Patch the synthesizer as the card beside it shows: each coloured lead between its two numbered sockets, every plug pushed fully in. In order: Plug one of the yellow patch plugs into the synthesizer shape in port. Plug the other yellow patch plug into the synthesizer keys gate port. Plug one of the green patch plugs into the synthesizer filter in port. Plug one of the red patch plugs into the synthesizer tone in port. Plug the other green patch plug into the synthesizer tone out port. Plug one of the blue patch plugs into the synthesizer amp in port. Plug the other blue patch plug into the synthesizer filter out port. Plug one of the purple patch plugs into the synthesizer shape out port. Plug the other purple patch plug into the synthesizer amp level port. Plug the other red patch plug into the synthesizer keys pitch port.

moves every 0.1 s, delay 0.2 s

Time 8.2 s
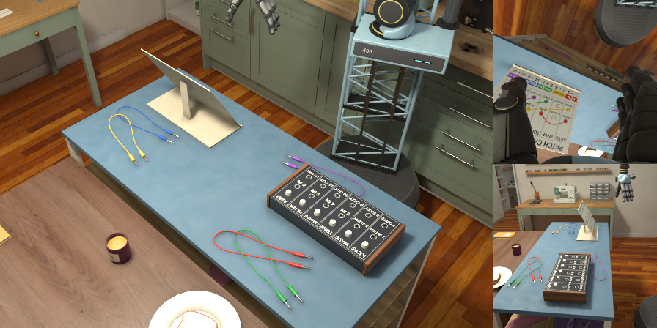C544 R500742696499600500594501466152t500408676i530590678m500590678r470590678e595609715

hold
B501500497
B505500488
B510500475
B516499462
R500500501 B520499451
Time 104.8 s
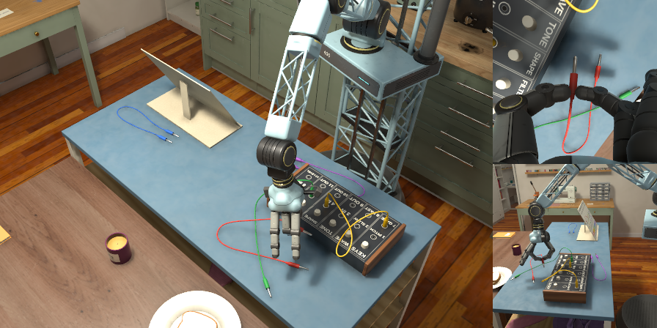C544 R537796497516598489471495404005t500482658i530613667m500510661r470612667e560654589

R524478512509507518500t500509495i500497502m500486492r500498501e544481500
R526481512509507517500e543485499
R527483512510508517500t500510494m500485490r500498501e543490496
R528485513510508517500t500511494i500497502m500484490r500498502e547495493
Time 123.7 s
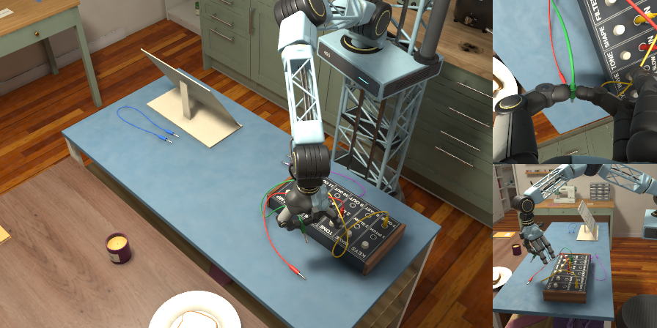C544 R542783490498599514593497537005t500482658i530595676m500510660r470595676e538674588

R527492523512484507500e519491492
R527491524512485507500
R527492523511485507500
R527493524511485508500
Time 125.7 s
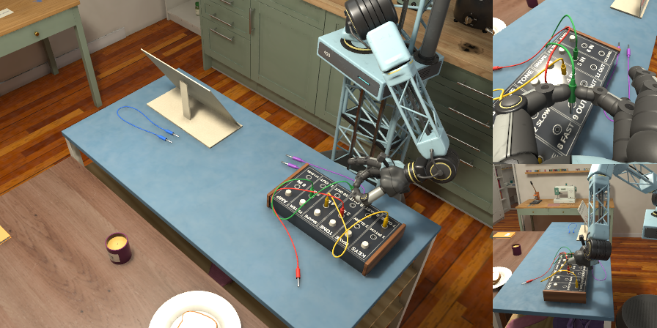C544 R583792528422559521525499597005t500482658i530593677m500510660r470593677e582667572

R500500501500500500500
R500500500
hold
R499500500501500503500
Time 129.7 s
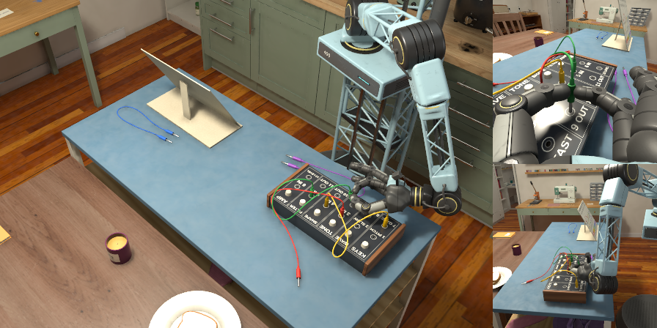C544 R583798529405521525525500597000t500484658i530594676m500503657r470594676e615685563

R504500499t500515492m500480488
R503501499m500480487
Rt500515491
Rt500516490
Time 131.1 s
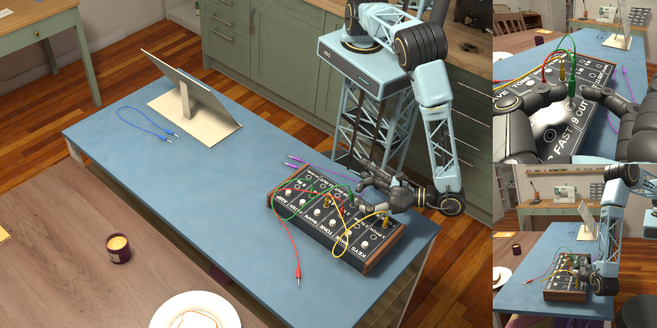C544 R585798528405521525525500597023t500476658i530621660m500522660r470621660e616686563

R500500499t500501501m500499500
R498499499499500498500
R495496501498500491500
R491493502496500485500t500501500i500505496m500499500
R489492503495500482500
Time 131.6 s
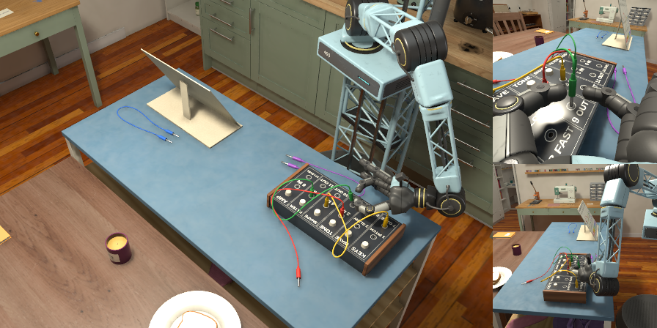C544 R584798528406524524525500597022t500476658i530621660m500522660r470621660e614683564

R490493503495501481500i500503497
R491493503495501481500
R491493502494500481500
R493494502494500481500
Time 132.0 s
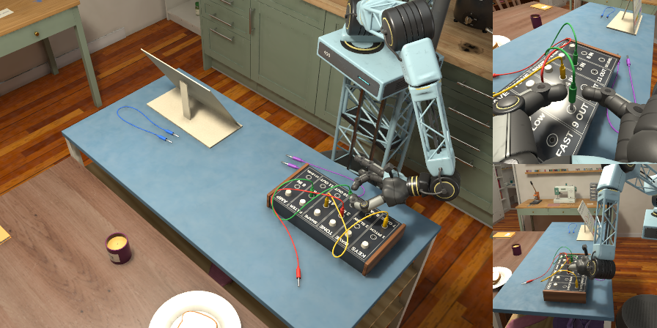C544 R581796529415548522525500597021t500477658i530625657m500521660r470621660e601667570

R496496501496501483500
R498498501498501489500
hold
hold
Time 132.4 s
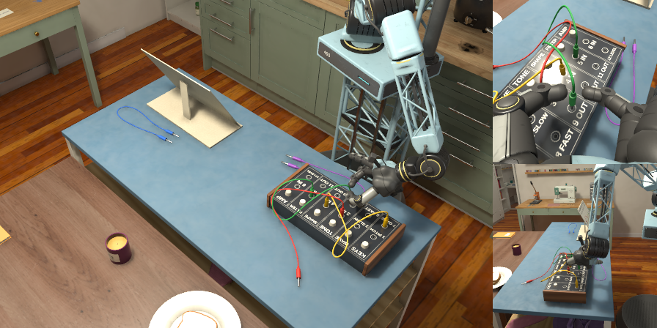C544 R579794530430569519525500597021t500477658i530625656m500521660r470621660e590657578

R501500500r500504497
R501500501t500504500m500496500
Rt500505500m500495500
R501499501m500495500
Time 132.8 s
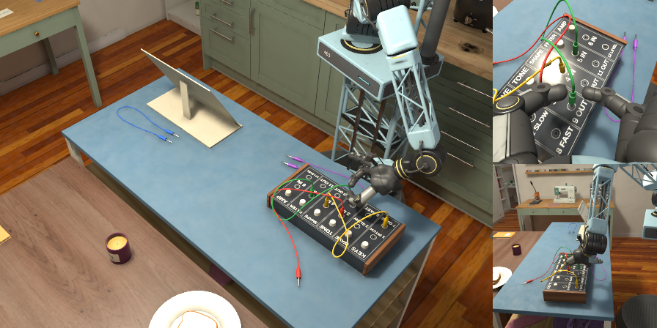C544 R579795530430569519526500597019t500477658i530625656m500520660r470623658e589657578

Rt500504500m500495500
R501500500t500503500m500495500
R506501498t500504500m500495500
R511501497t500504500m500495500
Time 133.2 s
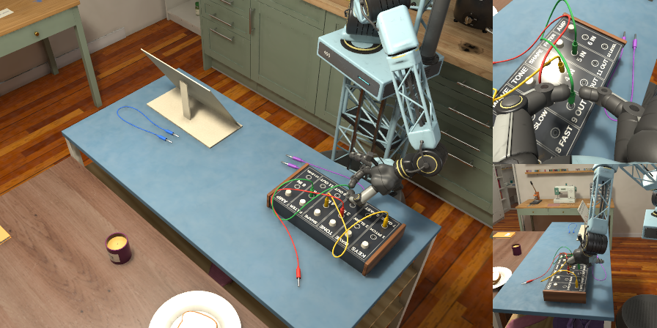C544 R579794530430569519526500597008t500482658i530625656m500514660r470625657e590657578

R509503498t500499499m500495500
R503506499t500501499i500499501m500497499
R499508500t500507496i500494505m500490494r500496504
R499508500t500513493i500493506m500483488r500493506
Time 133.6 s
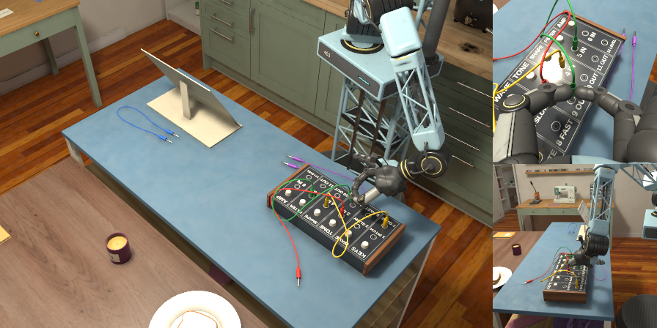C544 R582796529430569519526500597001t500484658i530625656m500508660r470625657e591658577

Rt500516491i500493506m500479485r500493506
Rt500512494i500492506m500484490r500492506
Rt500507496i500492506m500489494r500492506
R500500501t500503498i500492506m500495497r500492506
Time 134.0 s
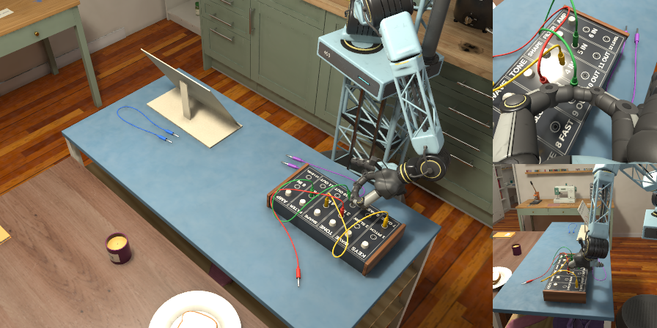C544 R582798529430569519526500597000t500488656i530618663m500505657r470618663e591660576

Rt500499500i500492505m500501500r500492505
R499503500t500498500i500492505m500502500r500492505
R499506500t500498500i500495503m500501500r500497502
R499508500i500498501r500499500
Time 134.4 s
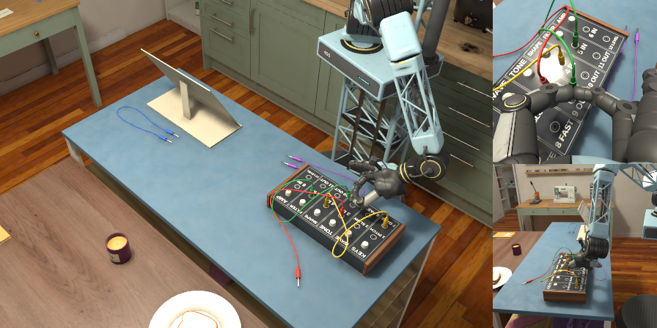C544 R582798529430569519526500597000t500487657i530607670m500507658r470608670e591660576

R499508500i500502499r500502498
R498508501t500505498i500505497m500493496r500503497
R498507501t500505498i500505496m500493497r500505497
R499504500i500504497m500495498
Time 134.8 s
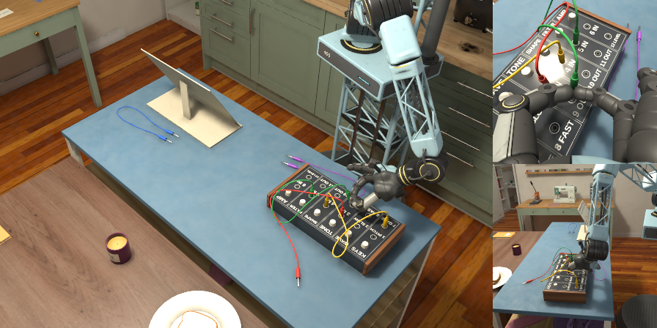C544 R582802529430569519526500597000t500486656i530607671m500507658r470607670e591662574

Rt500500501i500495503m500501501r500493504
R500500500t500499501i500496503r500495503
Rt500499500i500499501r500499501
Ri500503498r500504498
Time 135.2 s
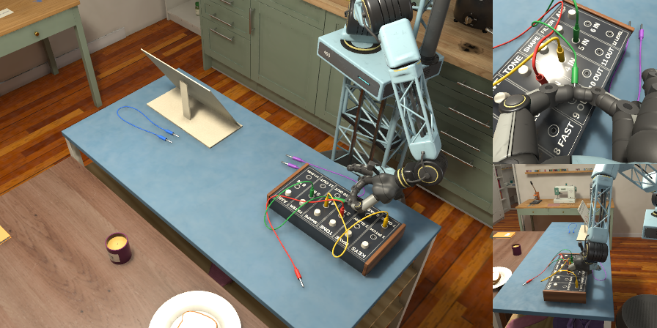C544 R581803529430569519526500597000t500487657i530607670m500507659r470606670e591663574

Rt500503498i500504497m500495497r500505497
Rt500506496m500490494r500503498
Rt500502498i500506496m500497497r500505496
Rt500494501i500511492m500509501r500511492
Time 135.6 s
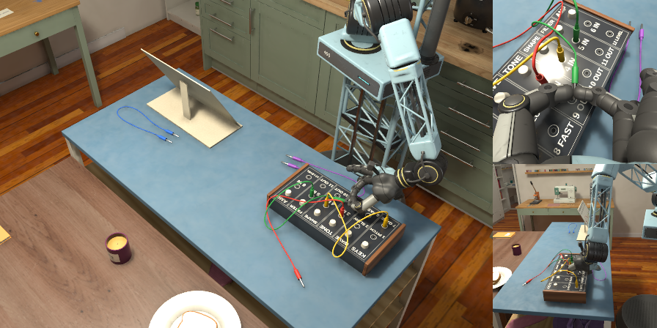C544 R581803529430569519526500597000t500487656i530609669m500506658r470609669e591663574

Rt500488502i500513491m500516503r500514490
R500500500i500510492m500515503
Rt500493501i500506495r500505496
Rm500503500
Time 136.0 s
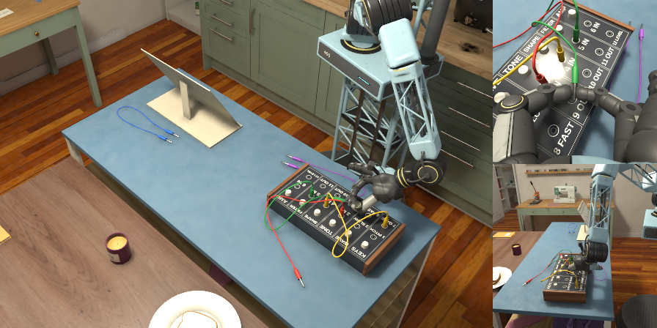C544 R581803529430569519526500597013t500480657i530621660m500516659r470622659e591663574

Rt500499500
hold
R500500499t500501500
R500499499m500499500
R500494498
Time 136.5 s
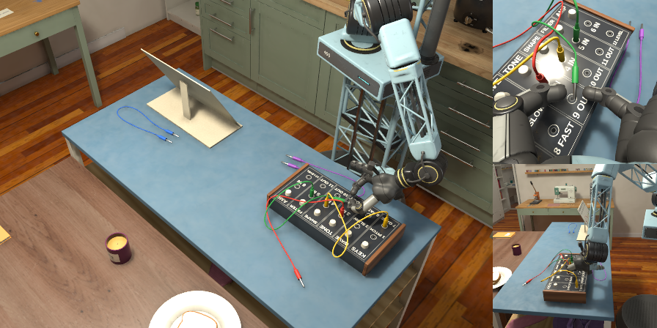C544 R581803529430569519526500597023t500476657i530625657m500522660r470625657e591663574

R501488498
R501487497
R501490498
R500495499
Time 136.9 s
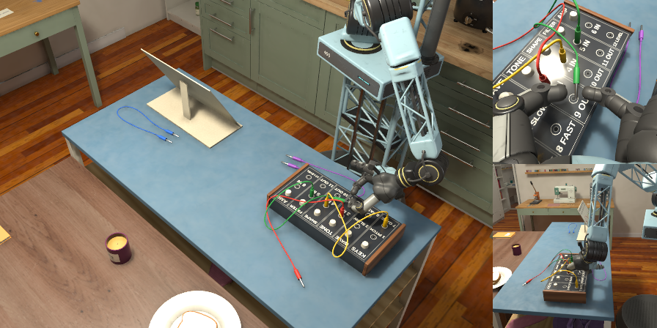C544 R582800528430569519525500597021t500476657i530625657m500521660r470625657e591661575

hold
hold
hold
R502493500m500501500
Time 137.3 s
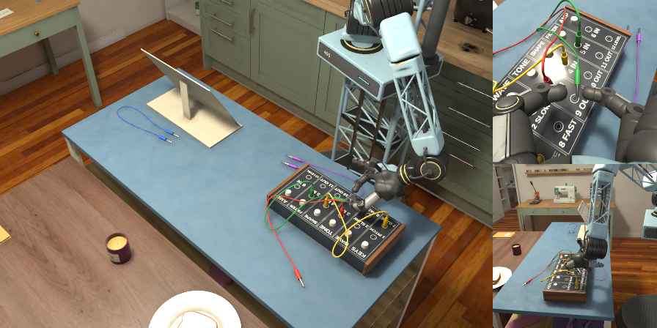C544 R582798527430569519526500597021t500477657i530625657m500521660r470625657e591660575

R504485499499500499500
R506478499498499495500
R505477499497500490500e482476520
R504478499496500486500
R503481499496500483500
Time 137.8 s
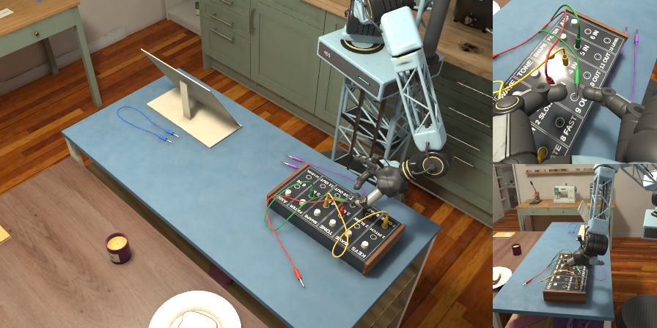C544 R584792527433572517525500597022t500476657i530625657m500522660r470625657e589653580

R503482499495500482500
R502482500495500481500
R499482501495500481500
R496483502496500481500
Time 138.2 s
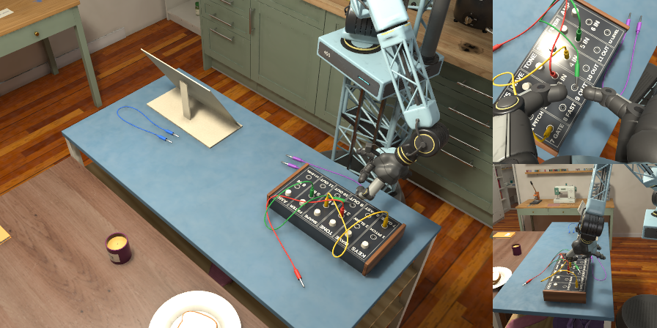C544 R586784526451587512525500597022t500476657i530625657m500522660r470625657e577643592

R490490505496501482500
R485497506495501482500
R483504507495500481500
R483506506495500481500
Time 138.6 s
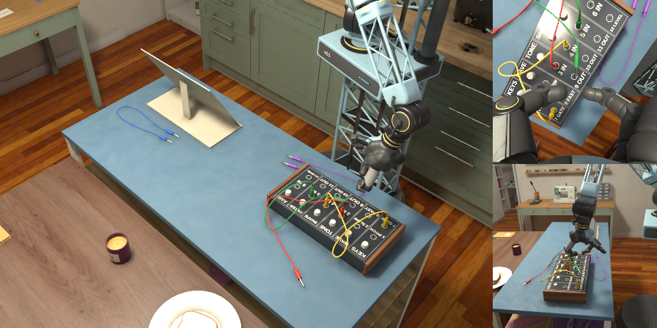C544 R584779527474596507525500597022t500476657i530625657m500522660r470625657e563637604

R483509506495500481500
R484510506495500481500
R484511507495500481500
R484511506495500481500
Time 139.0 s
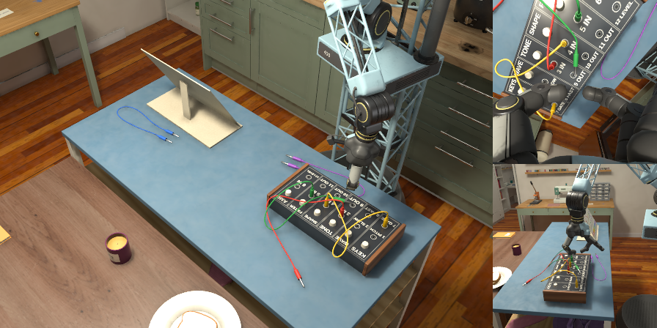C544 R577782530503600499525500597022t500476657i530625657m500522660r470625657e545639614

R484512506495500481500
R484512506495500482500
R484514506496500486500
R486516506497500490500e460535519
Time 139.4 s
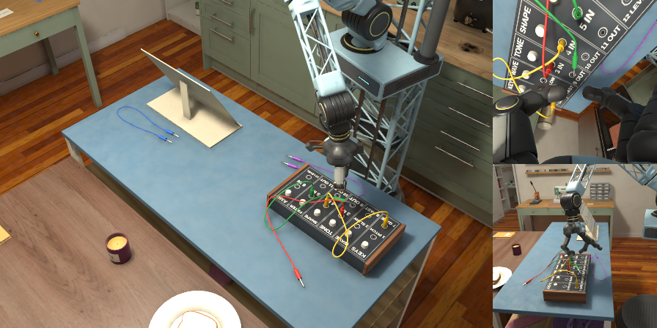C544 R572786532525597494525500597022t500476657i530625657m500522660r470625657e522651624

R492516504e471529512
R497513502e482521505
R500507500e493509500
Re498503499
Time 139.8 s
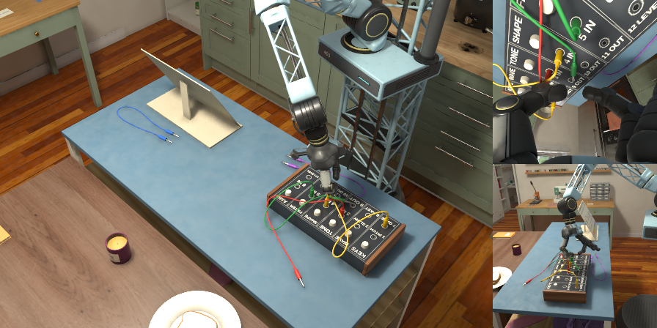C544 R567792533536593491524500597022t500476657i530625657m500522660r470625657e510663629

hold
hold
R504508500
R508517499
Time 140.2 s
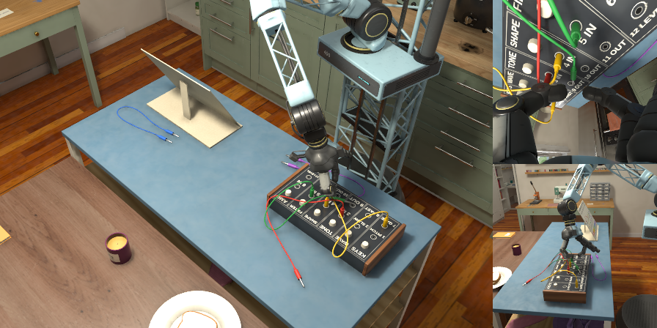C544 R567793533536593491524500597022t500476657i530625657m500522660r470625657e509663629

R509524499
R506527499
R502526500t500499501
R501521500
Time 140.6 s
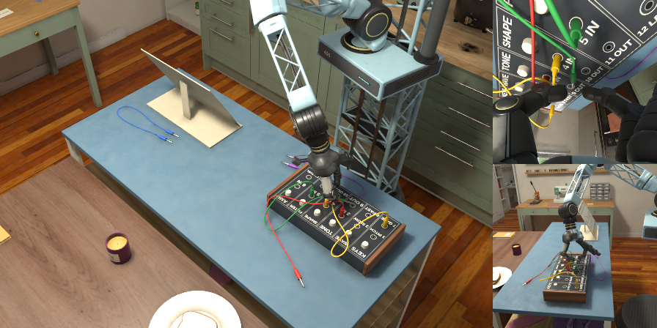C544 R570800533536593491524500597022t500477657i530625657m500522660r470625657e510667624

R500516501
R499510501t500499501
hold
hold
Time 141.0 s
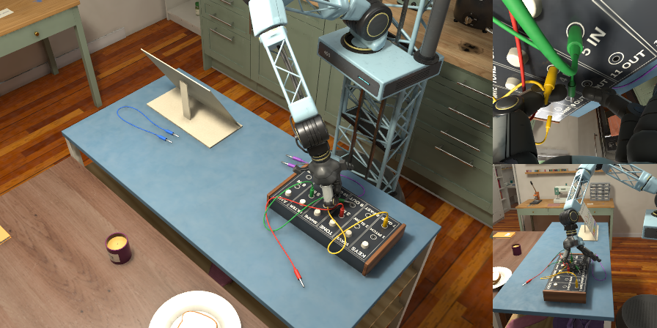C544 R571808533536593491524500597022t500476658i530625657m500522660r470625657e509671621

Rt500500501
hold
Rt500502500m500498500
Rt500506499m500495500
hold
Rm500495500
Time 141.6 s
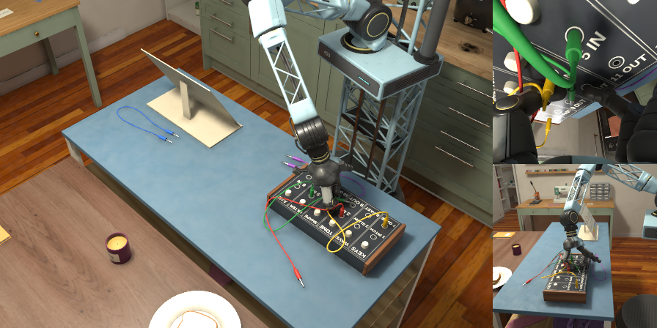C544 R571808533536593491524500597019t500477658i530625657m500520660r470625657e509671621

Rt500503500m500495500
Rt500503500m500495500
Rt500504500m500495500
Rt500504499m500495500
